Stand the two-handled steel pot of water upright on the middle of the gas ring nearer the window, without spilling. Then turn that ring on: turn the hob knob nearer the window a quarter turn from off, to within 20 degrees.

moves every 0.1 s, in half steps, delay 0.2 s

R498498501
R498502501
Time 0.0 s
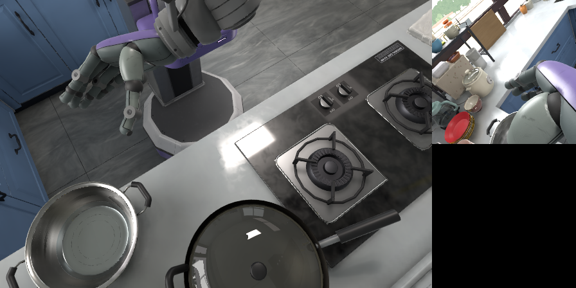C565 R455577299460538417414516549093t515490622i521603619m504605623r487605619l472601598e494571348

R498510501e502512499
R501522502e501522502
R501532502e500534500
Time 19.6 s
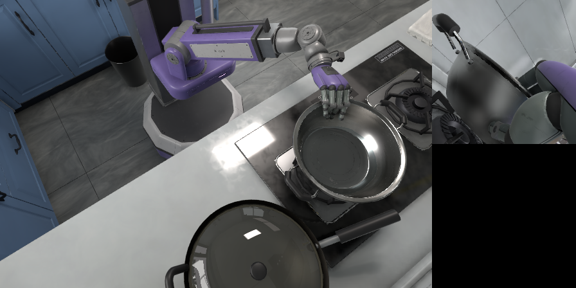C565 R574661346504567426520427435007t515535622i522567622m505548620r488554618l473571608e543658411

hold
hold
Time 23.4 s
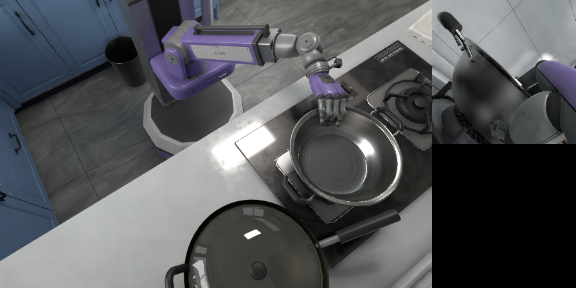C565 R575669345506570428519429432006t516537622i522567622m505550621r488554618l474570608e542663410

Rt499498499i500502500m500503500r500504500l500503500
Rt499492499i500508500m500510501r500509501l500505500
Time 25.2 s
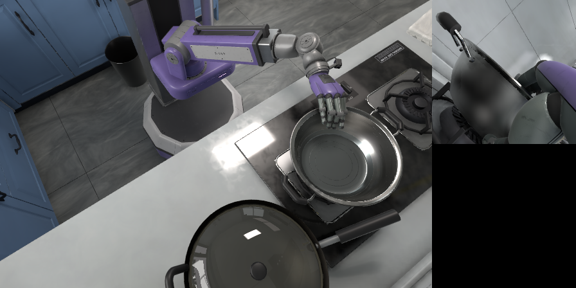C565 R574668345506569427519428433046t516518622i521583623m504576623r487577620l473580607e542663410

R498502501i500497500
Ri500497500l500499500
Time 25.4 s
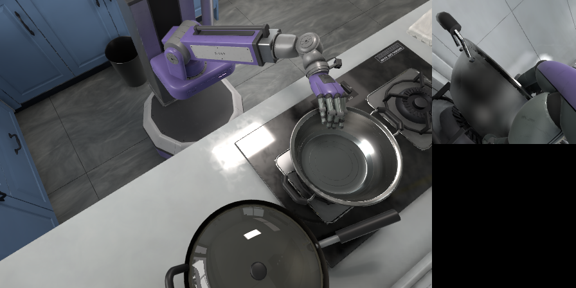C565 R575668345506569427519428433046t516518622i521582623m504576623r487577620l473579607e542663410

Ri500497500
hold
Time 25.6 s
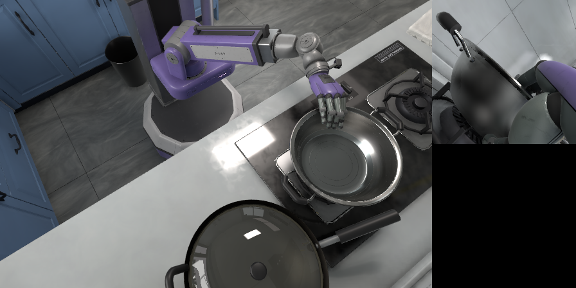C565 R575668345506569428519428433045t516518622i521580623m504576623r487577620l473579607e542663410

Rl500499500
hold
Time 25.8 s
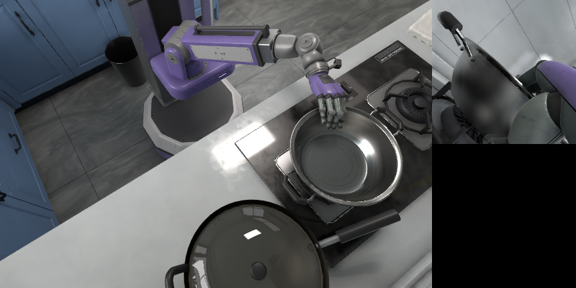C565 R575669345506569427519428433044t516518622i521578623m504576623r487577620l473578607e542663410

R498490501502500499500t499496500i500503500m500504500r500504500l500502500
R497478505506500500500t499493500i500507500m500507500r500507500l500506499
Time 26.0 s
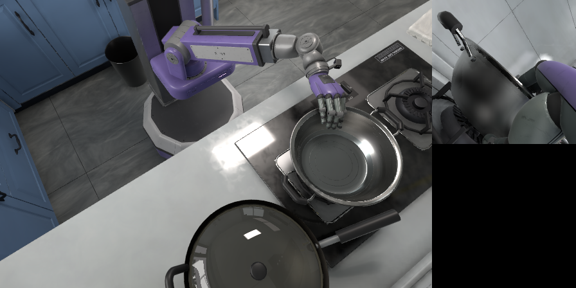C565 R575669345506569427519428433043t516518622i521577623m504576623r487577620l473578607e542663410

R498460513511502501500t500492500i500507500m500508500r500508500l500506499
R498442520515502502500i500505500r500505500l499506498
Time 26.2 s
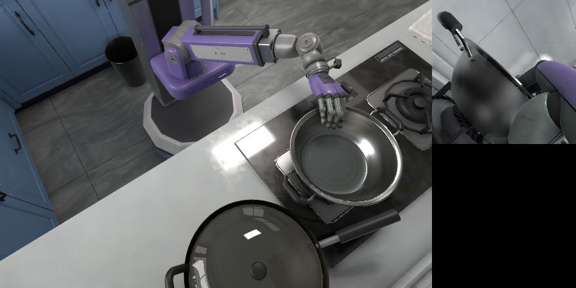C565 R575668345506569428519429433047t515517622i521579623m504579623r487579620l473579607e542661410

R497428524517502501500l499504499
R498422526520502502500t500499500
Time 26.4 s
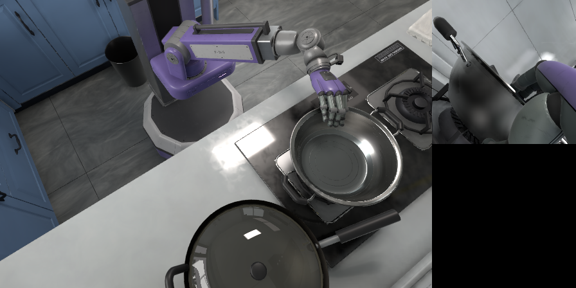C565 R574665346505571430519431431055t515513622i521583623m504583623r487583620l473583606e543658410

R501432529523502501500l500500501
R505448536527502500500l501500500
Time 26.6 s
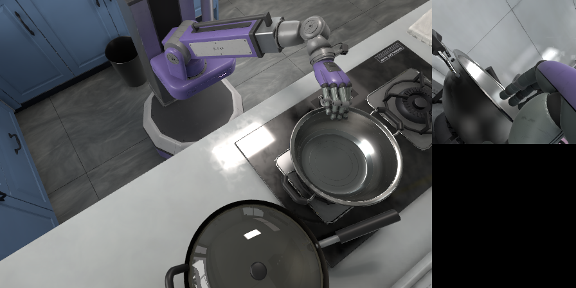C565 R574658348504575434519435426060t515510622i521585623m504585623r487585620l472586605e544650411

R507466544534502500500l501500500
R511482549538502501500l500501500
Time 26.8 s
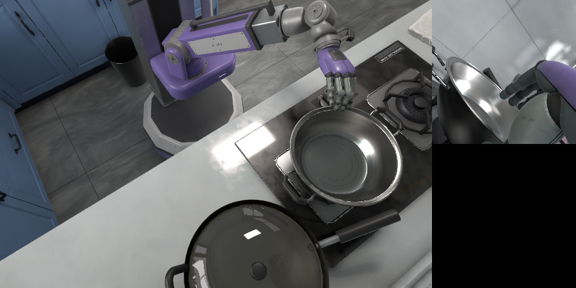C565 R575650353503582442519443420060t515510622i521585623m504585623r487585620l472586605e546636413

R514496552542502500500
R516508552542502500500
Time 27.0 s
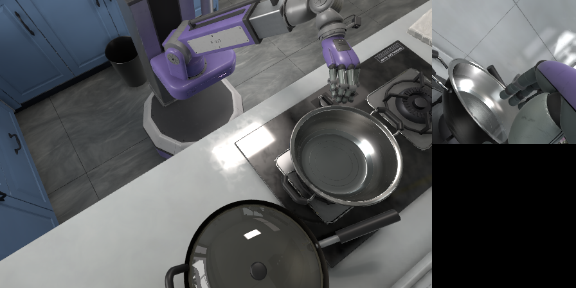C565 R576647358503588453518453414060t515510622i521585623m504585623r487585620l473586605e548629414

R515530548542502502500
R514558544540502502500
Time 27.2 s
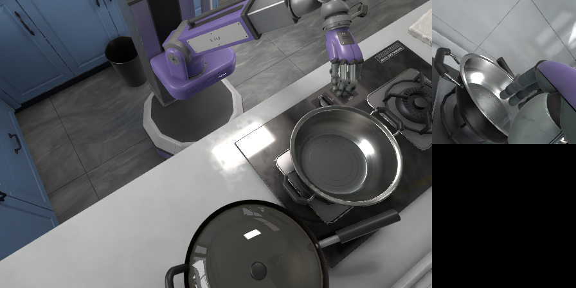C565 R578648364503594466517466408060t515510622i521585623m504585623r487585620l473587605e550624414

R511580534536500501500
R508592525530500503500
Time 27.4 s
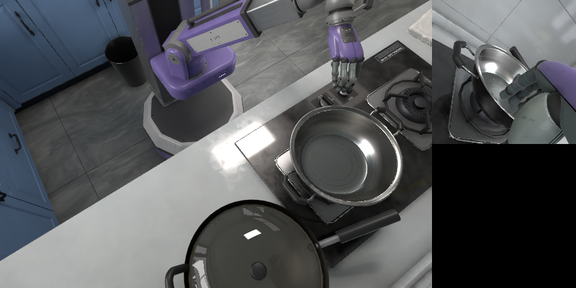C565 R579650368502597476517476404060t515510622i521585623m504585623r487585620l473587605e551624414

R505582515522500504500
R503558510513500502500
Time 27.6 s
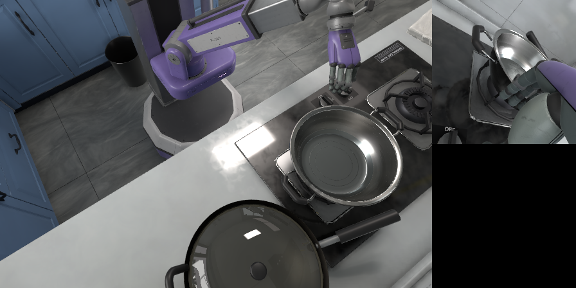C565 R580658372502599489517488402060t515510622i521585623m504585623r487586620l473587605e553626413

R501530504506500500500
R499512503
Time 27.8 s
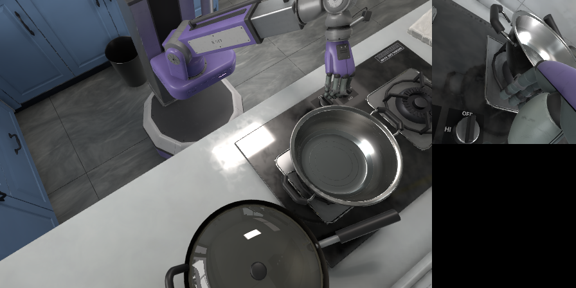C565 R581668374500600497517497402060t515510622i521585623m504585623r487586620l473587605e553632411

hold
hold
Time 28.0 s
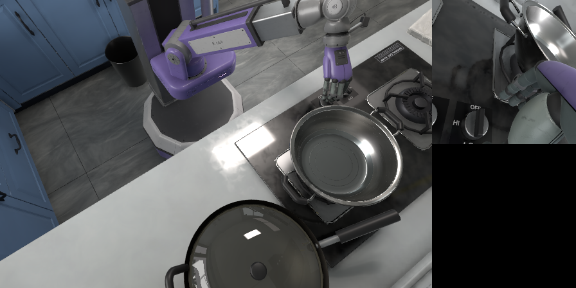C565 R581672375500600500517500401060t515510622i521585623m504585623r487586620l473587605e554635411

hold
R499504496
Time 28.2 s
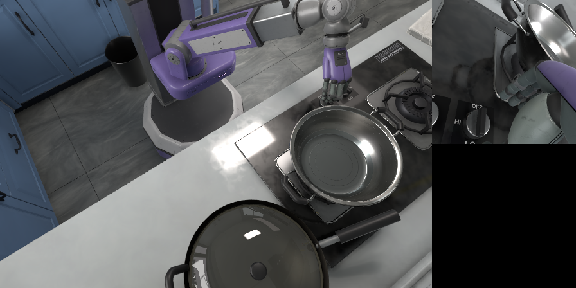C565 R581672375500600500517500401060t515510622i521585623m504585623r487586620l473587605e554635411

R500514494
R503530491
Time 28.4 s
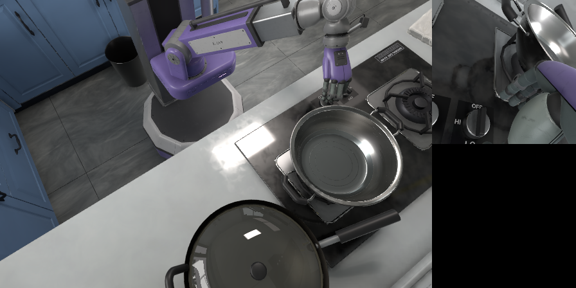C565 R581672375500600500517500401060t515510622i521585623m504585623r487586620l473587605e554635411

R505542488
R503544491
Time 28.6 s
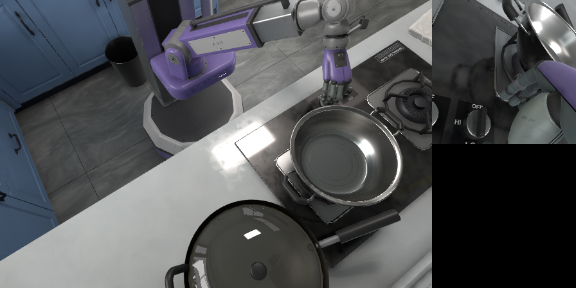C565 R581673375500600500517500401060t515510622i521585623m504585623r487586620l473587605e554636410

R502540493
R501532496
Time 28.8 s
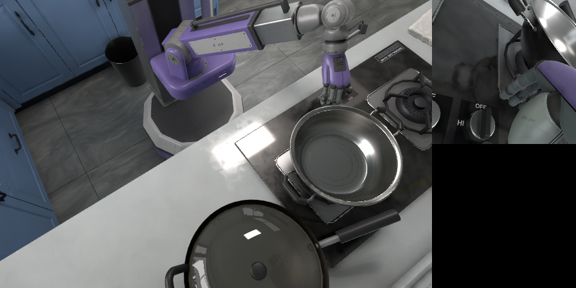C565 R582677373500600500517500401060t515510622i521585623m504585623r487586620l473587605e554640410

R499528496
R497522499
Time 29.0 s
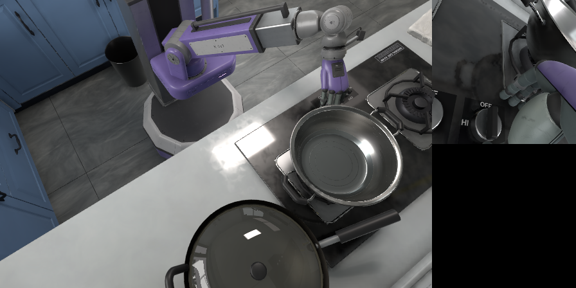C565 R583683373500600500517500401060t515510622i521585623m504585623r487586620l473587605e554645409

R498518501
R498508501
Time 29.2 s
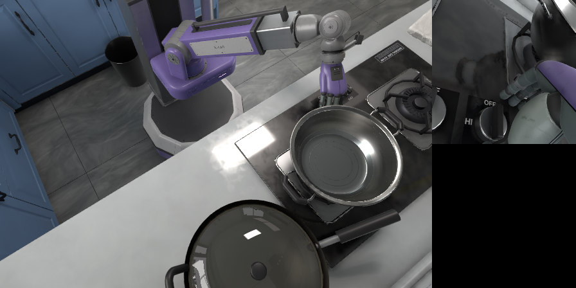C565 R583686372500600500517500401060t515510622i521585623m504585623r487586620l473587605e554647409

hold
hold
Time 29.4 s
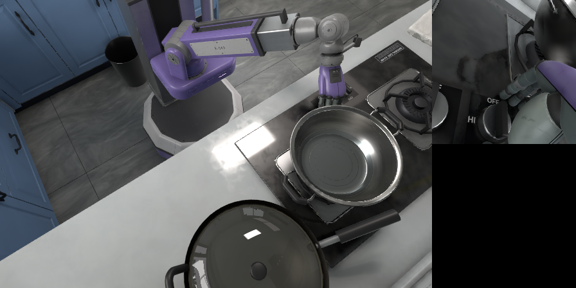C565 R583687372500600500517500401060t515510622i521585623m504585623r487586620l473587605e554648409

Rt500504500i500496500m500496500r500497500l500497501
Rt500505500i500494500m500495500r500496500l500496501
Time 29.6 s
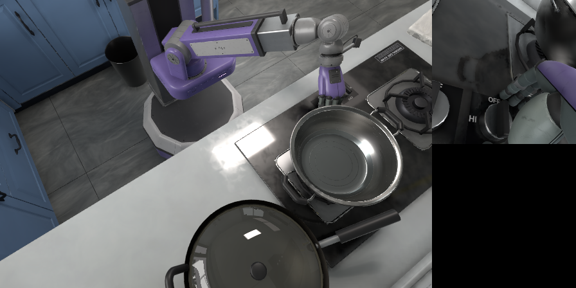C565 R583687372500600500517500401060t515510622i521585623m504585623r487586620l473587605e554648409

Ri500494500m500495500r500496500l500496501
Rt500504500i500494500m500495500r500495500l500496501
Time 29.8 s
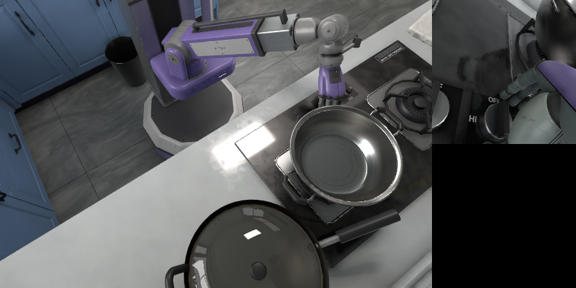C565 R583687373500600500517500401058t515510622i521583623m504583623r487584620l473585605e554648409

Ri500495500m500495500r500495500l500498501
Rt500503500i500495500m500495500r500495500l500498501
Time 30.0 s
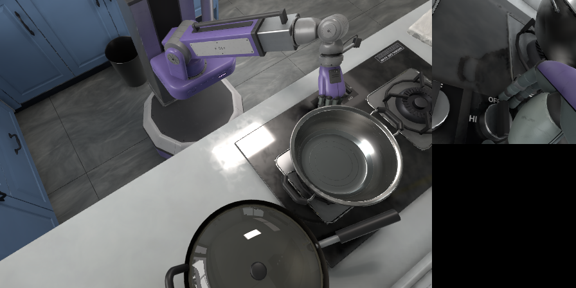C565 R583687373500600500517500401052t515513622i521579623m504580623r487582620l473583606e554648409

Rt500504500i500495500m500495500r500495500l500496501
Rt500504500i500495500m500495500r500494500l500495501
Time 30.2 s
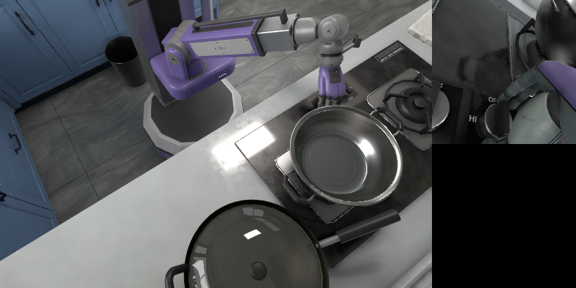C565 R583687373500600500517500401047t515514622i521576623m504577623r487578620l473581607e554648409

Rt500505500i500495500m500495500r500494500l500495501
Rt500505500i500498500m500495500r500494500l500495501
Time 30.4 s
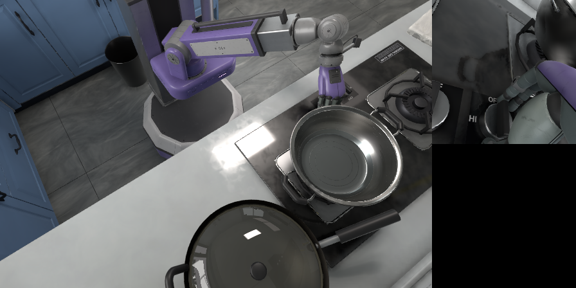C565 R583687373500600500517500401043t515515622i521573623m504574623r487575620l473579607e554648409

Rt500505500i500501500m500495500r500494500l500495500
Rt500501500m500495500r500494500l500496500
